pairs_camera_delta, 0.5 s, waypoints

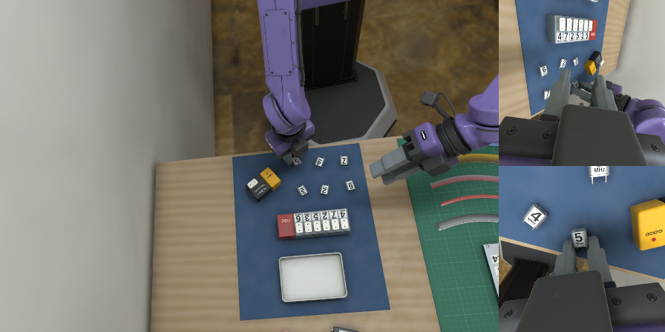R 99 -26 973, 14 40 91, -83 54 -11, 18. L 252 13 794, -69 44 57, -72 -34 -60, 30. Camera 1680, -13 -40 -91

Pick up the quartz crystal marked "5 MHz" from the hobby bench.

R: position x=+8 y=-10 z=-67 rotation rx=-4.5 ry=+8.7 rz=-10.1 grip=-10 | L: position x=+0 y=-1 z=-1
